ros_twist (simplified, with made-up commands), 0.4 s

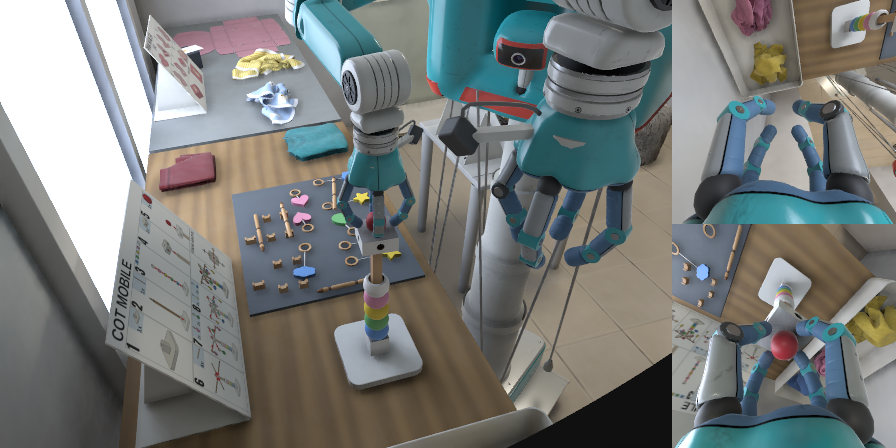R 501 -17 322, 0 0 -100, 72 69 0, 39, tips 0 -26 123, 27 0 123, 0 26 123, -26 0 123. L 604 256 495, 0 0 -100, 0 -100 0, 30, tips 0 22 123, 22 0 123, 0 -22 123, -22 0 123. Base. Camera 946 348 771, -55 -56 -62, -68 73 -6

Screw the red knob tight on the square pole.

right_twist: {linear: {x: 0.000, y: 0.001, z: -0.001}, angular: {x: 0.00, y: 0.00, z: 0.13}}
right_gripper: {position: 0.038}
right_thumb: {thumb_x: 0.000, thumb_y: 0.003, thumb_z: 0.000}
right_index: {index_x: -0.004, index_y: 0.000, index_z: 0.000}
right_middle: {middle_x: 0.000, middle_y: -0.003, middle_z: 0.000}
right_ring: {ring_x: 0.000, ring_y: 0.000, ring_z: 0.000}
left_twist: {linear: {x: 0.000, y: 0.000, z: 0.000}, angular: {x: 0.00, y: 0.00, z: 0.00}}
left_gripper: {position: 0.030}
left_thumb: {thumb_x: 0.000, thumb_y: 0.000, thumb_z: 0.000}
left_index: {index_x: 0.000, index_y: 0.000, index_z: 0.000}
left_middle: {middle_x: 0.000, middle_y: 0.000, middle_z: 0.000}
left_ring: {ring_x: 0.000, ring_y: 0.000, ring_z: 0.000}
cmd_vel: {linear: {x: 0.000, y: 0.000}, angular: {z: 0.000}}
